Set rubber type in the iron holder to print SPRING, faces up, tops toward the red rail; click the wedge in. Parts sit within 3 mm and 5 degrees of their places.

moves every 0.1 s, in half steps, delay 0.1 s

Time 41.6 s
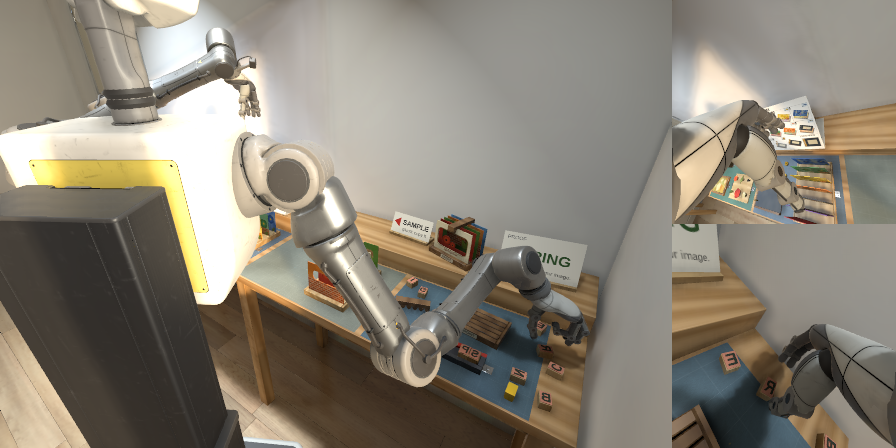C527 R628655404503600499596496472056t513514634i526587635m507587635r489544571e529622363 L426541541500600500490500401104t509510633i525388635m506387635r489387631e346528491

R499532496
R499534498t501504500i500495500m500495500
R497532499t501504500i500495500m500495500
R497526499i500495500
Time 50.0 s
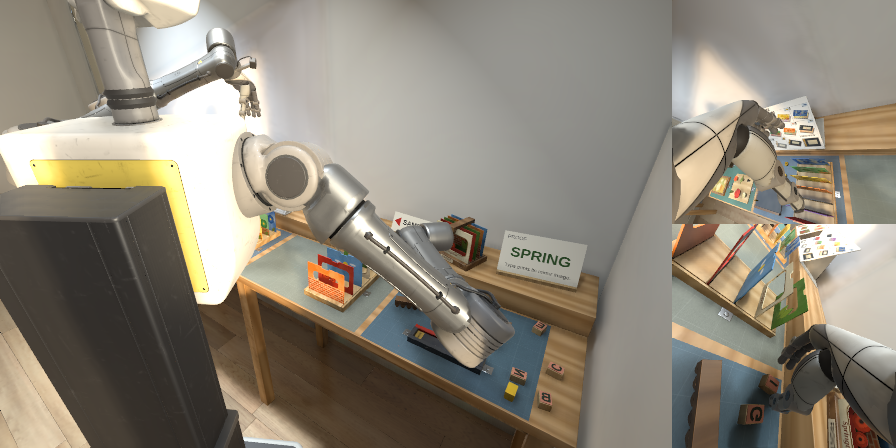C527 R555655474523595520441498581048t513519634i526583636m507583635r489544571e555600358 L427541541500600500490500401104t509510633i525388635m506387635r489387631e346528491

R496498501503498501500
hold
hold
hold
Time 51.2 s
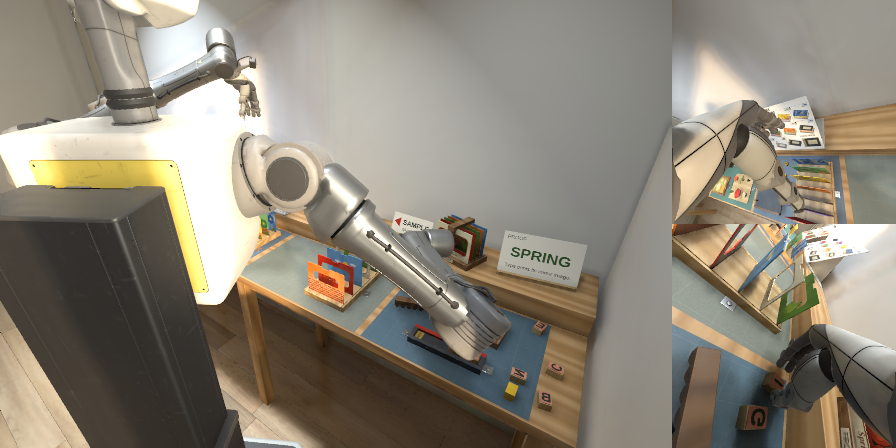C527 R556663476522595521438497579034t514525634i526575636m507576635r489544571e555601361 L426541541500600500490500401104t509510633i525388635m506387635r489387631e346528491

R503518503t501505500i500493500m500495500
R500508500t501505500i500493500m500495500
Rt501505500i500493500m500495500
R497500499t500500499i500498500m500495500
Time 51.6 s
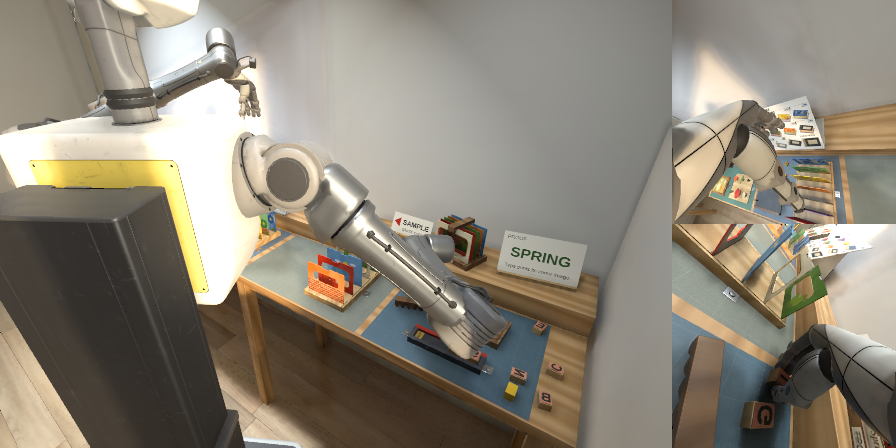C527 R557666477522595521438497579022t515530635i526567636m507570635r489544571e554602363 L426541541500600500490500401104t509510633i525388635m506387635r489387631e346528491

Ri499499499m500495500
Rt501508498i499494498m500498499
R499498498t502519496i498489497m500495497r500500498
Rt503528492i498486496m499491495r500500497
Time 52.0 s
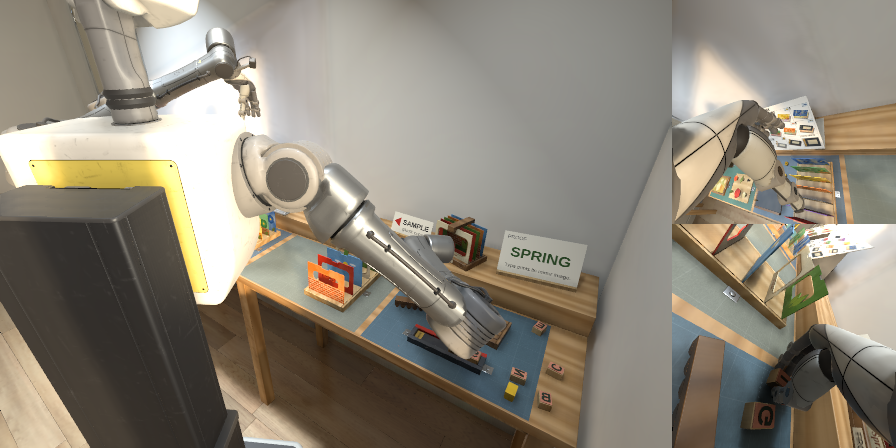C527 R557666477522595521438497579020t515530634i526565636m507567635r489544571e554602363 L426541541500600500490500401104t509510633i525388635m506387635r489387631e346528491

R499496498t503528491i497485495m499489495r500500497
R499490498t503527491i497484494r500500497
R497480497t503527491r500500497
R492458490502510499500t502527491r500500497
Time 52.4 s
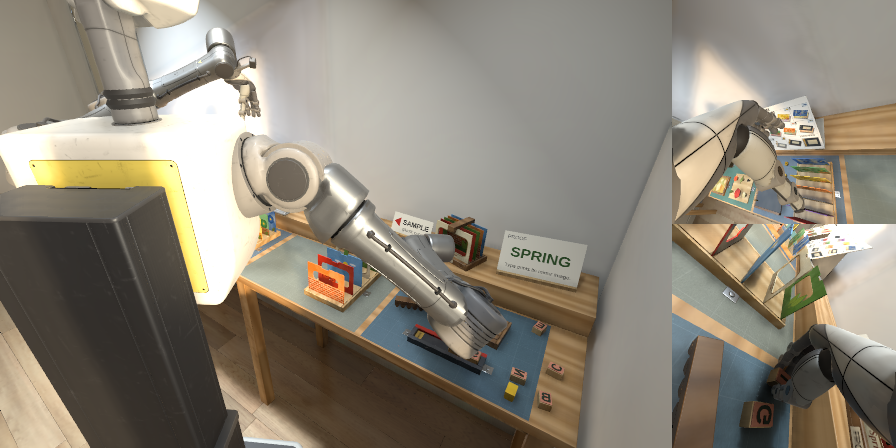C527 R558665477522595521438497579018t515532634i525565636m506567635r489544567e554602363 L426541541500600500490500401104t509510633i525388635m506387635r489387631e346528491

R488442481500522500500t502527491r500501497
R475444463500542500500t502527490r500501497e439548459
R465456447499564498500t502527490r500501497e392584454
R459474432499582498500t502527491e350602461
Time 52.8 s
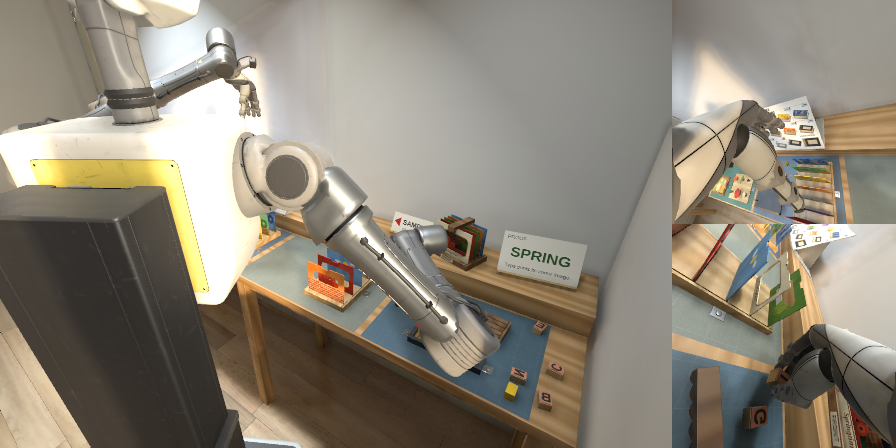C527 R553654469527595514464497593018t515532634i526565636m506567635r489545562e542611353 L427541541500600500490500401104t509510633i525388635m506387635r489387631e346528491

R457488427499590498500t502526491r500501498e324602478
R458496424499594498500t502526491e311588498
R456500425499596498500t502526491r500502499e319568514
R455512423497594499500t502526491e367538511
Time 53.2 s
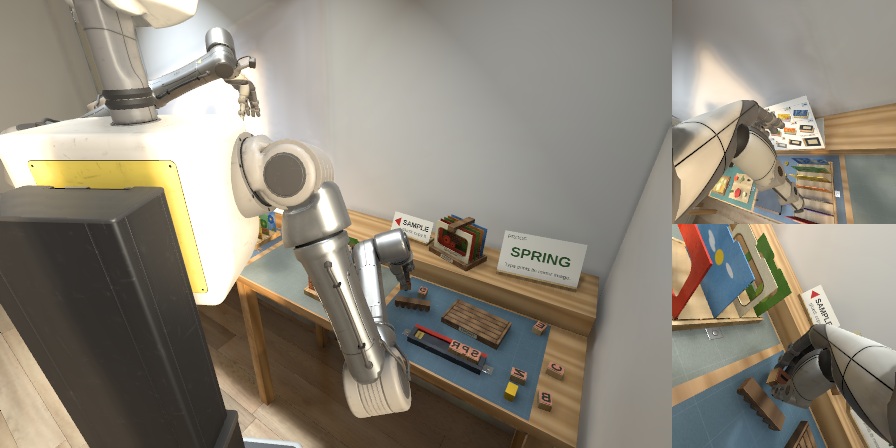C527 R545653453529595495530496595018t515532634i526565636m506567635r489546560e505628350 L426541541500600500490500401104t509510633i525388635m506387635r489387631e346528491

R457524427497590499500t502526491e427514500
R465540436497578497500t502526491e471502496
R474552448497564497500t502526491e495500498
R483544466497542499500t502526491e506500500
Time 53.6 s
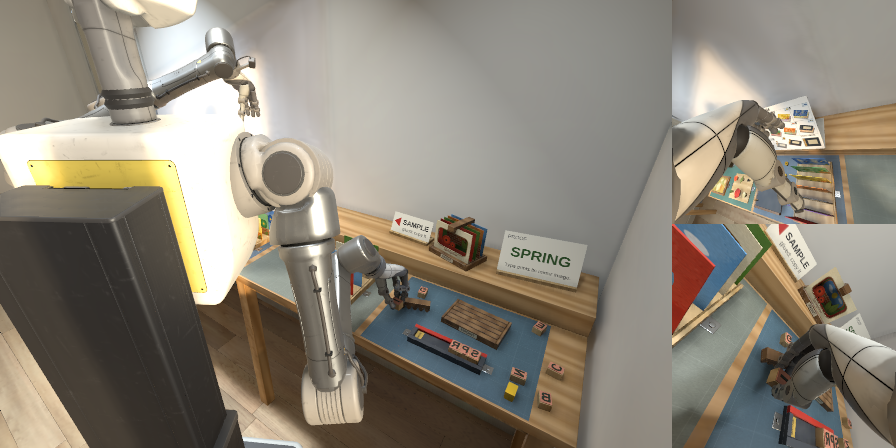C527 R538660439522595479577496564018t515532634i526565636m506567635r489547560e496629348 L426541541500600500490500401104t509510633i525388635m506387635r489387631e346528491

R490528480498522501500t501526491e510500503
R495518491t501526491e516498502
R497514497t501526491e520498501
R499508498t501526491e514498503
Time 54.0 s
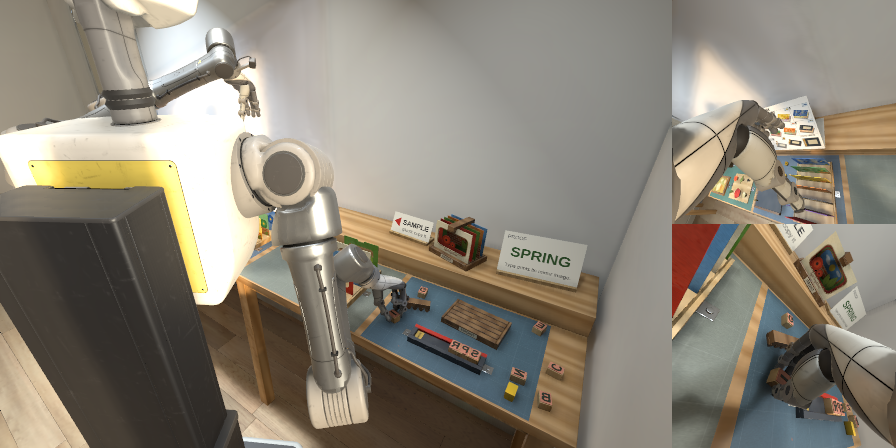C527 R536665437520595476583497556018t515532634i526565636m506567635r489547560e497629347 L426541541500600500490500401104t509510633i525388635m506387635r489387631e346528491

R499506498t501526491
Rt501526490
Rt501526490
Rt501526491
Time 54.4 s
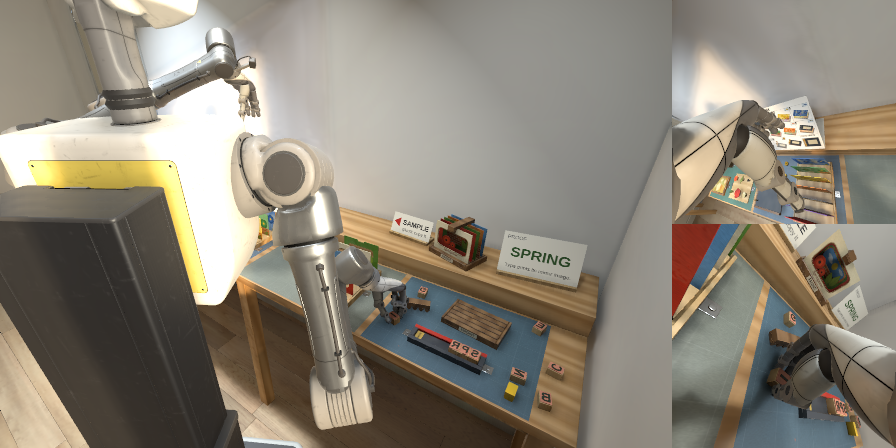C527 R536666437520595476583497556018t515532634i526565636m506567635r489547560e499629347 L426541541500600500490500401104t509510633i525388635m506387635r489387631e346528491

Rt501526491
Rt501526491
Rt501526491
Rt501526491
R500500500t500526491
Rt500526491
Rt500526491
Rt500526491
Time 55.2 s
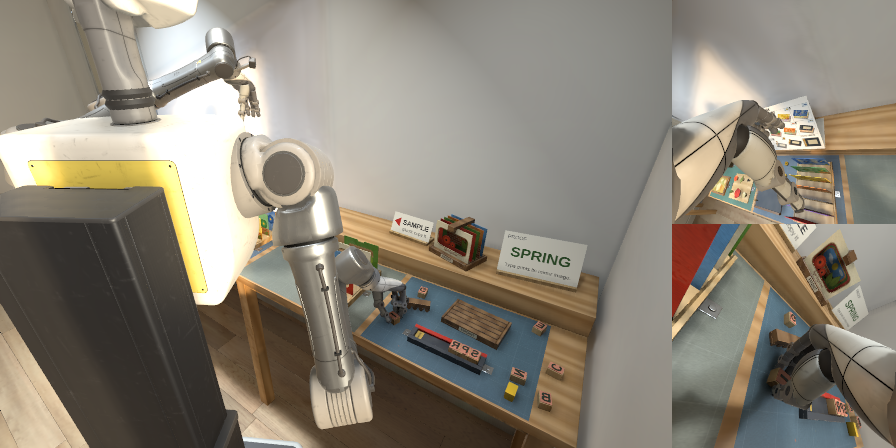C527 R536666437520595476583497556018t515532634i526565636m506567635r489547560e499629347 L426541541500600500490500401104t509510633i525388635m506387635r489387631e346528491

Rt500526491
R499498498t500514497i499492498m500495498
Rt500501500i500499500m500499500
R499496498t500499500i500501500m500501500
hold
R499496498t500500499i500501499m500501499
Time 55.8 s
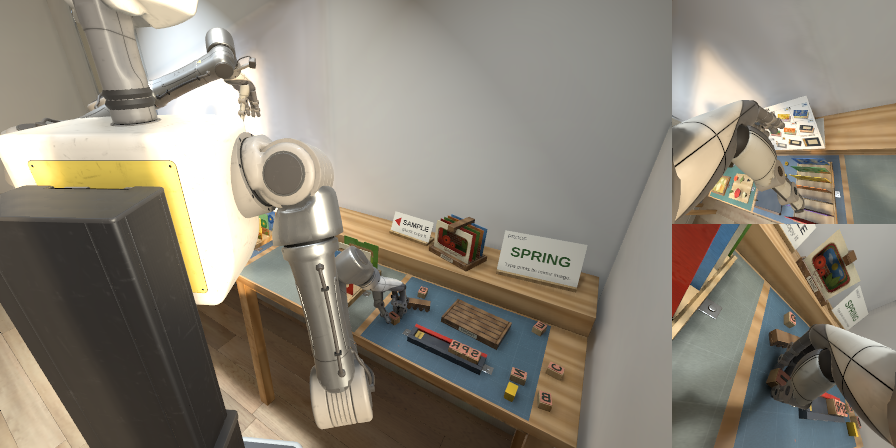C527 R536666437520595476583497556022t515529635i526567637m507568635r489547560e499629347 L426541541500600500490500401104t509510633i525388635m506387635r489387631e346528491

Ri500501500m500501500
Rt499496500i499505500m500505500
R499496498t499493500i499511500m500508501r500498505
R499490498500498500500t499491500i500512499m500510500
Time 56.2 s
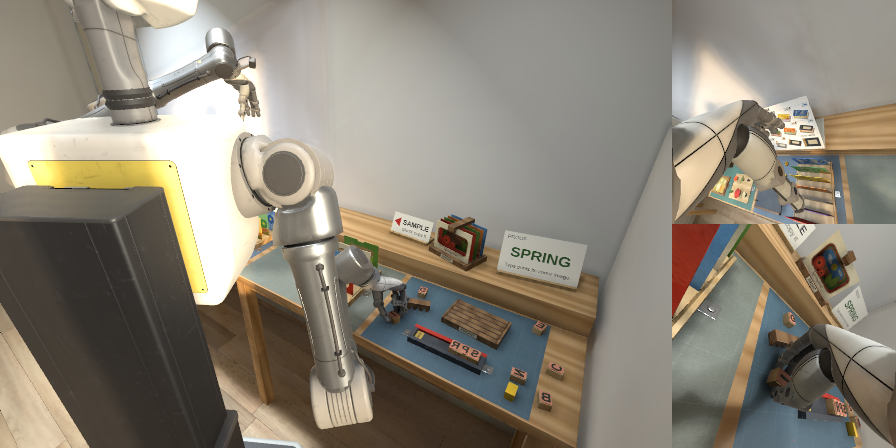C527 R537666437520595476583497556028t515527634i525570636m507571635r489547560e499629347 L426541541500600500490500401104t509510633i525388635m506387635r489387631e346528491

R499484496500492500500t498491500i500511499m500511500r500499506
R499470496503478503500t498490500i500510500m500511500r500499506
R500450494507458506500t499494500i500507500
R499446492510436509500t500498500r500499503e588440421
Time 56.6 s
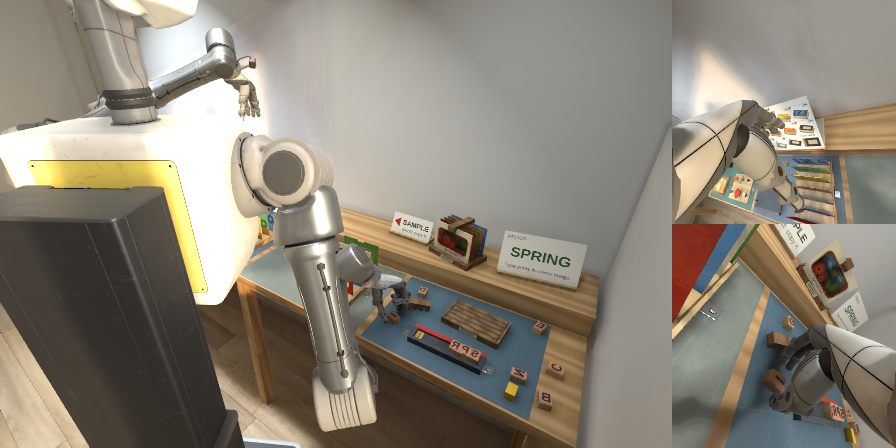C527 R536662437521595478578497563051t513517634i525583635m507584635r489545568e501627345 L426541541500600500490500401104t509510633i525388635m506387635r489387631e346528491

R501458491511418513500r500499502e622408406
R501476491509406518500
R502488493507404519500
R500494496506406521500
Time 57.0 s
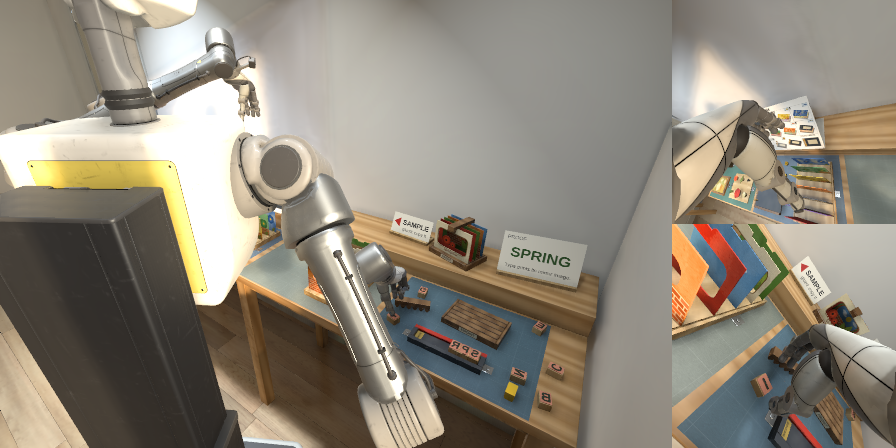C527 R536654436519598498524498597056t513515634i525587635m507587636r489543571e533602324 L426540541500600500490500401104t509510633i525388635m506387635r489387631e346528491

R500496496502408521500
R500498496497414520500e665314573
R501498497496424519500
R504494499497444514500
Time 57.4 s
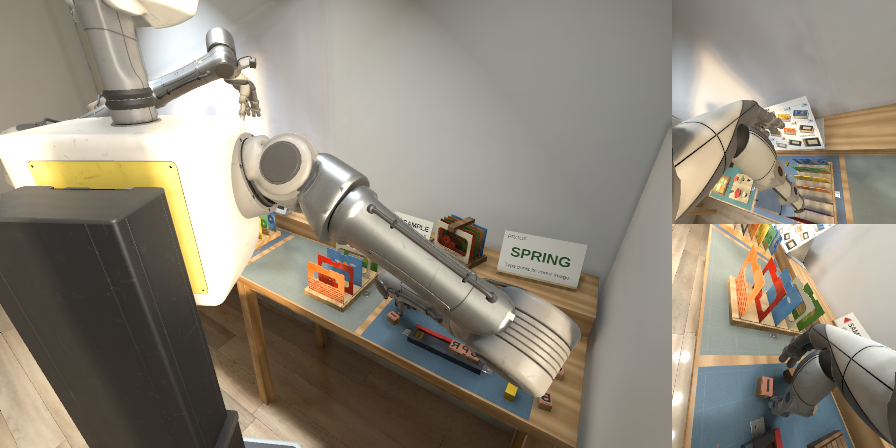C527 R536654436504600504460497592056t513515634i525587635m507587636r489543571e566565337 L427541541500600500490500401104t509510633i525388635m506387635r489387631e346528491

R506494498497468508500
R503496497500484504500
R500496496
hold
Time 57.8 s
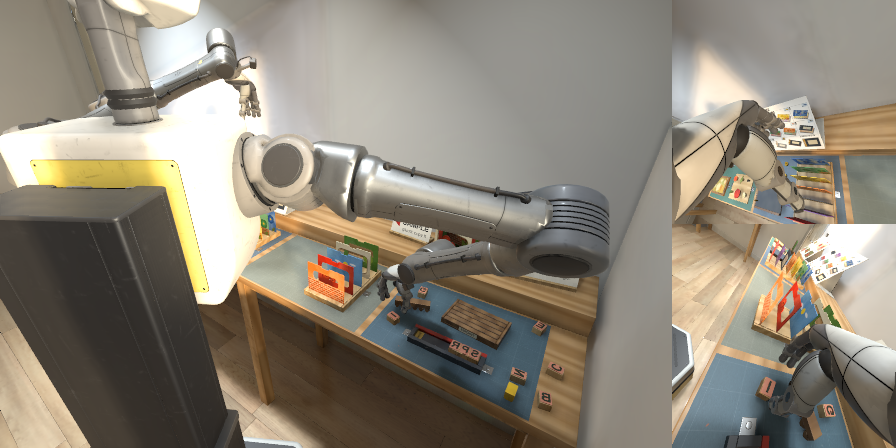C527 R536654436498600504441496581056t513515634i525587635m507587636r489543571e575550350 L426541541500600500490500401104t509510633i525388635m506387635r489387631e346528491

hold
hold
hold
hold
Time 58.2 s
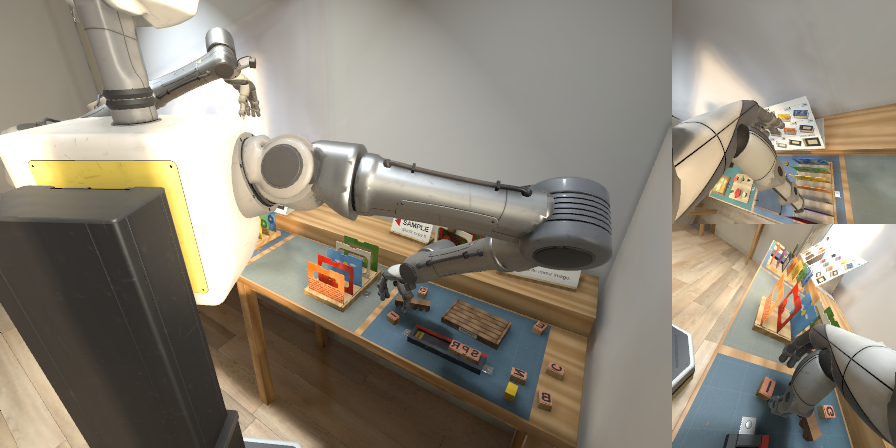C527 R536654436498600504441496581056t513515634i525587635m507587636r489543571e575550350 L426540541500600500490500401104t509510633i525388635m506387635r489387631e346528491

hold
hold
hold
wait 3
R496510500497500499500t501503500i500497500m500497500
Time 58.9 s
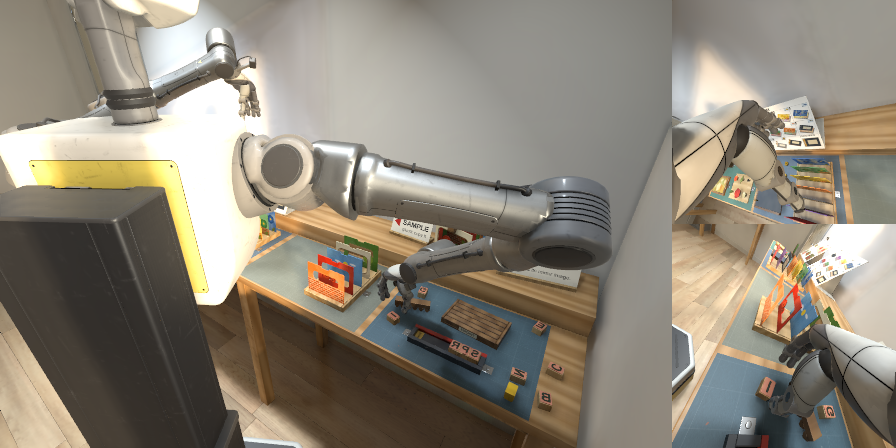C527 R536654436498600504441496581056t513515634i525587635m507587636r489543571e575550350 L426541541500600500490500401104t509510633i525388635m506387635r489387631e346528491

R496522500t501505500i500495500m500495500
R496532500t501505500i500495500m500495500
R497536499500498500500t501504500i500495500m500495500
R497534499t501504500i500495500m500495500
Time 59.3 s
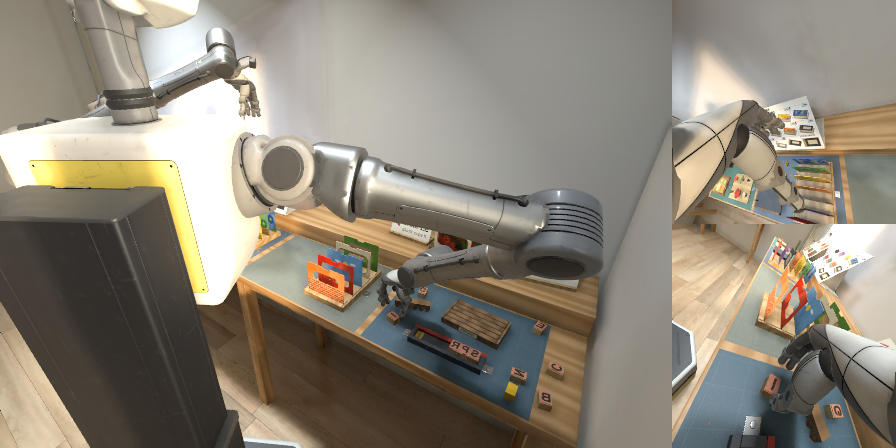C527 R536660436498600502440497580046t514520634i525582635m507582636r489543571e574556351 L426541541500600500490500401104t509510633i525388635m506387635r489387631e346528491

R497528499t501504500i500495500m500495500
R497518499t501504500i500495500m500495500
R497510499t501504500i500495500m500495500
R497504499t501504500i500495500m500494500
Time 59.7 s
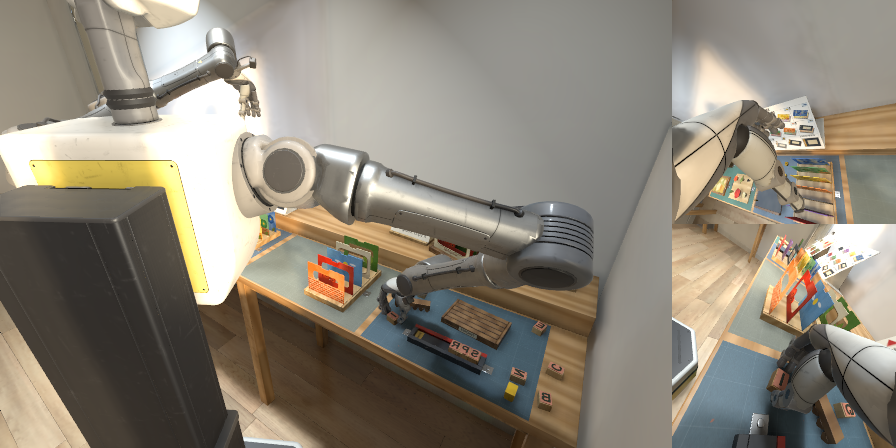C527 R536665436498600502440497580036t514524634i525576635m507576636r489543571e574559352 L426541541500600500490500401104t509510633i525388635m506387635r489387631e346528491

Rt501504500i500495500m500494500
Rt501504500i500495500m500494500
Rt500504499i500498499m500498499
Rt501514497i499495498m500494497r500500498
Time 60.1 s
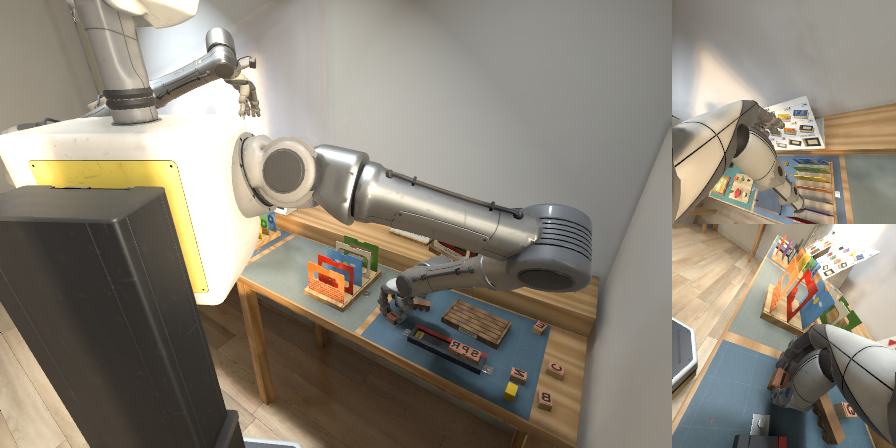C527 R536666436498600502440497580029t514526634i525571636m507571636r489543571e573560352 L426541541500600500490500401104t509510633i525388635m506387635r489387631e346528491

Rt502524493i499491497m500490495r500500497
R499496498t502526492i499488497m499488495r500500497
R499488498t502526492i499487497m499487495r500500497
R499478498500502500500t502525492r500500497
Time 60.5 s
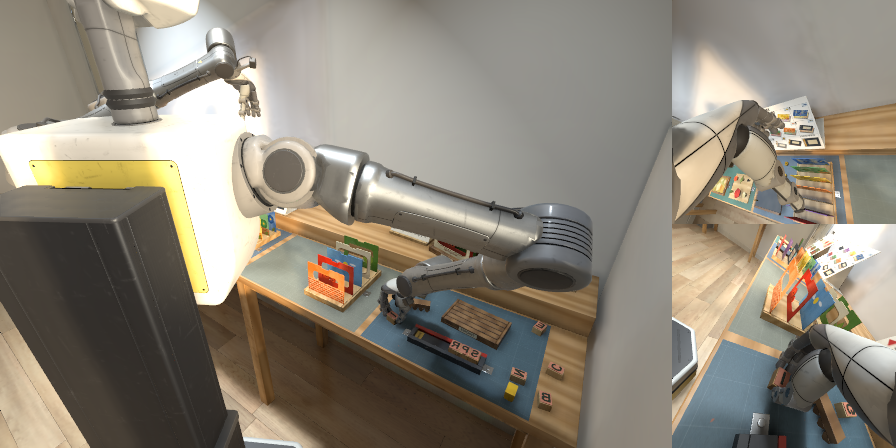C527 R536665436498600502440497580026t515528634i526571635m506571635r489543568e574559352 L426541541500600500490500401104t509510633i525388635m506387635r489387631e346528491

R505456492499510498500t502525492r500500497
R512436482497522499500t502525492i498488496r500500497
R528434468495544498500t502525492r500501497
R547446454492564497500t502525492r500501497e432538368
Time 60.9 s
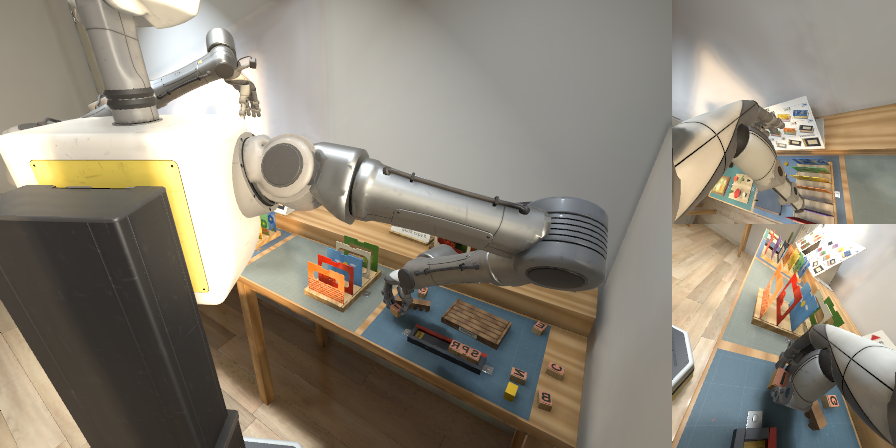C527 R539654433499600500455499589026t515528634i526571635m507571635r489544564e570555340 L426541541500600500490500401104t509510633i525388635m506387635r489387631e346528491

R563468441492580495500t502525492e404574361
R572488436490590495500t502525492r500501498
R574500435489594498500t502525492
R571508439489592500500t502525492r500501499
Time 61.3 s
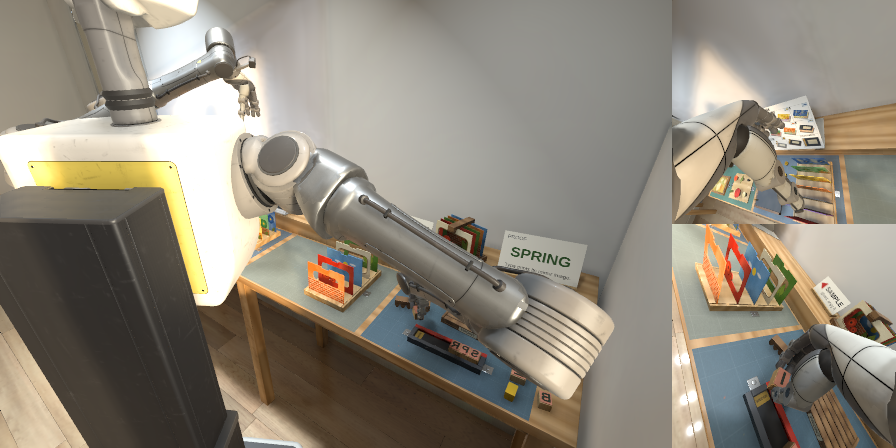C527 R554650420498600494516507599026t515528634i525571635m506571635r489545561e549571315 L426540541500600500490500401104t509510633i525388635m506387635r489387631e346528491

R562520444489580500500t502525492r499502499
R549530455491564499500t502525492
R532528471494542500500t502525492
R515520483496522500500t502525492
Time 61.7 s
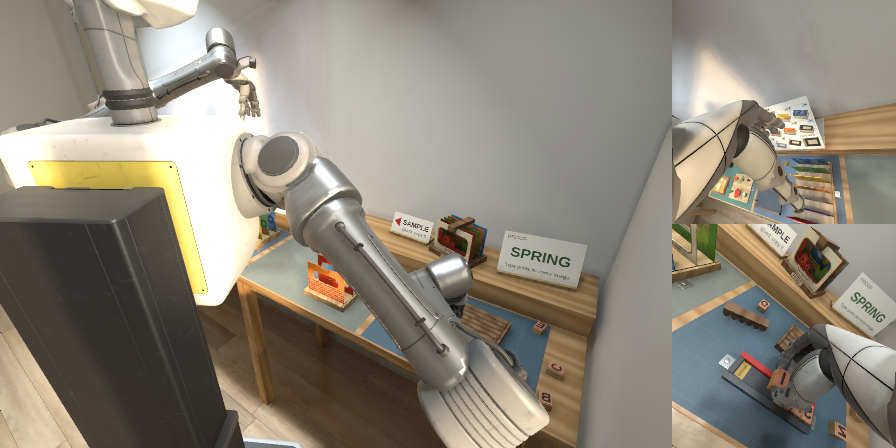C527 R564654411493599490557512581026t515528634i525571635m506571635r488547560e537582310 L426541541500600500490500401104t509510633i525388635m506387635r489387631e346528491

Rt502525492
R499502496499502498500t502525492
Rt502525492
Rt502525492
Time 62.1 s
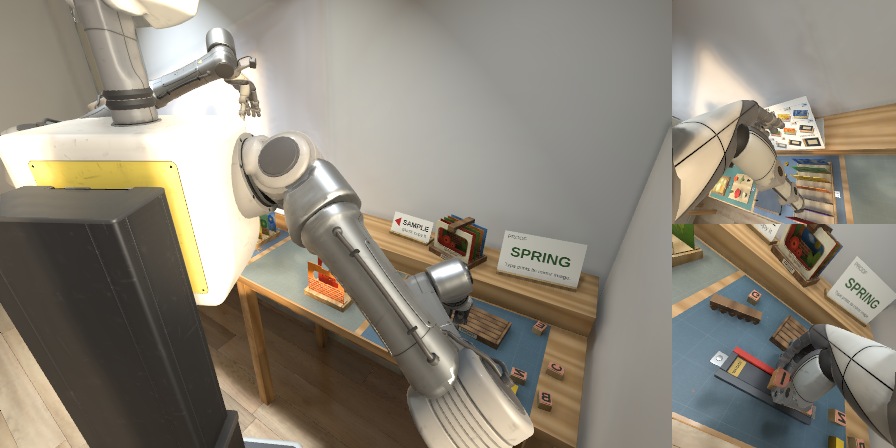C527 R566656410492599490561513578026t515528634i525571635m506571635r488547560e535586311 L426541541500600500490500401104t509510633i525388635m506387635r489387631e346528491

Rt502525492
Rt502525492
Rt502525492
Rt502525492
Rt502525492
Rt502525492
Rt502525492
R499506498501496502500t502525492
R499514496503490503500t502525492
R499516496t502525492
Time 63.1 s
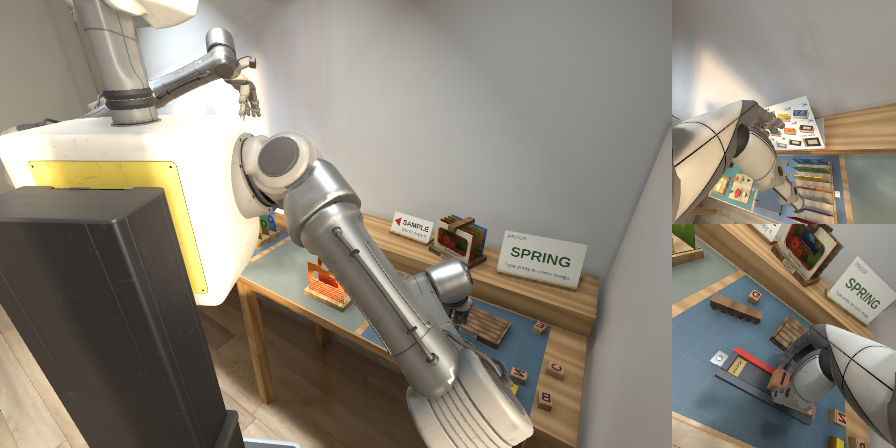C527 R566657410492599489561513578026t515528634i525571635m506571635r488547560e535586311 L426541541500600500490500401104t509510633i525388635m506387635r489387631e346528491

R499516496t501525492
R497516499t501525492
R498512501t501525492
R501506502t501525492
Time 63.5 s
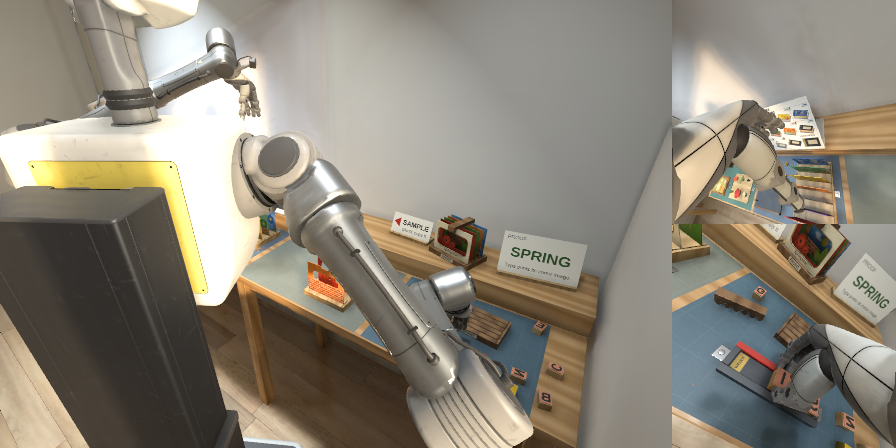C527 R566661410491599490558513581026t515528634i525571635m506571635r488547560e534587311 L426541541500600500490500401104t509510633i525388635m506387635r489387631e346528491

R501500504502500499500t501525492
R500498500507500495500t501525492
R496500495513500491500t501526492m500488496
R495500493518500486500t501526492m500489496
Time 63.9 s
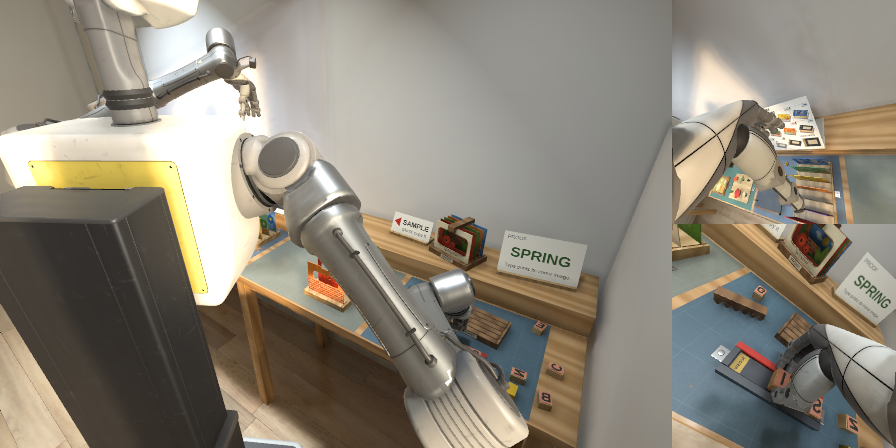C527 R566662410492599492558511581026t515527634i525570635m506570635r488547560e533588311 L426541541500600500490500401104t509510633i525388635m506387635r489387631e346528491

R496502491518500486500t501526492
R499502492t501526492
R500502494t501526492
R500504496t501526492
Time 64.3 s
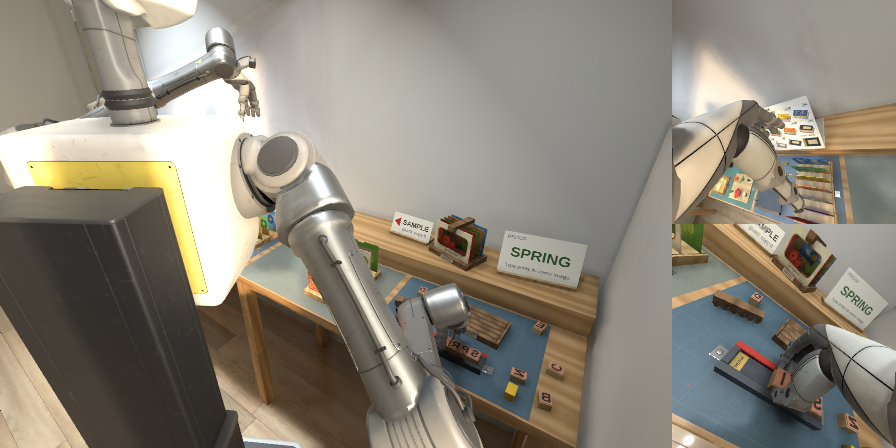C527 R566662409500600503558497581026t515527634i525570635m507570635r488547560e522592307 L426540541500600500490500401104t509510633i525388635m506387635r489387631e346528491

R499504498t501526492
Rt501526492
Rt501526492
R497504499502500499500t501526492
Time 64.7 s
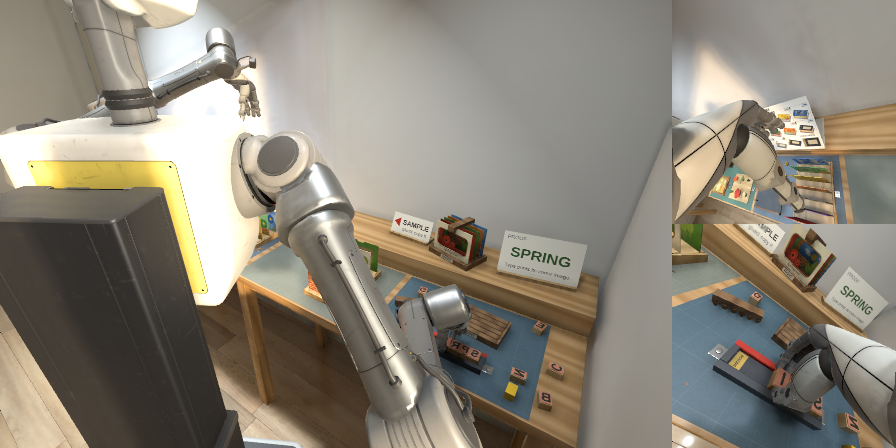C527 R566663409500600503558498581026t515528634i525570635m507570635r488547560e522592307 L426541541500600500490500401104t509510633i525388635m506387635r489387631e346528491

Rt501526492
Rt501526492
Rt501520495i499491498m499491497
R499502498t500507499i500497499m500497499
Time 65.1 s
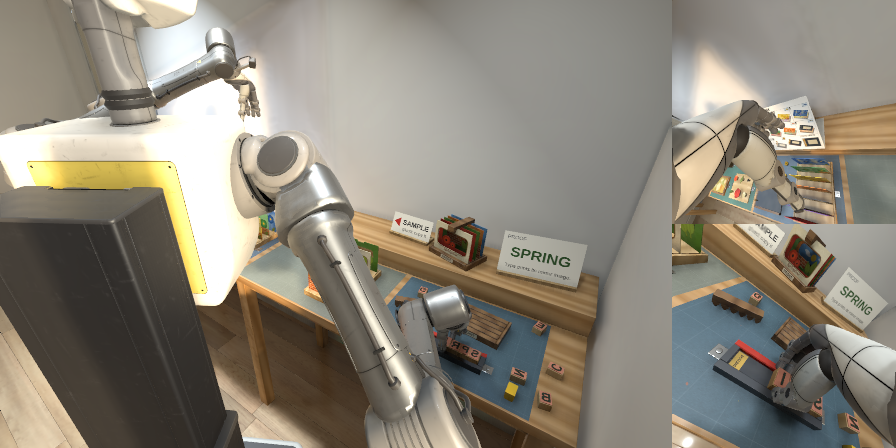C527 R566663409500600503558497581026t515528634i526570635m507570636r488547560e522592307 L426541541500600500490500401104t509510633i525388635m506387635r489387631e346528491

Rt500499500i500501500m501500500
R497500497m500501500
R497500497t500499500i500501500
Rt500499500m500501500
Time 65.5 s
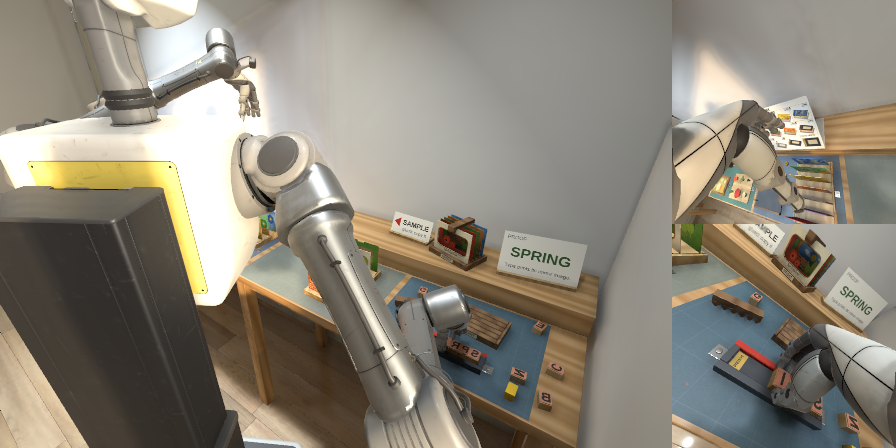C527 R566663409500600503558497581030t515526634i526572635m507572636r488547560e522592307 L426541541500600500490500401104t509510633i525388635m506387635r489387631e346528491

Rt500497500i500503500m500502500
R499498498t499493500i500507500m500508499r500498503
R499496498t498489500i500509500m500510499r501497507
R499490498t498486500i500511500m500511500r501497507
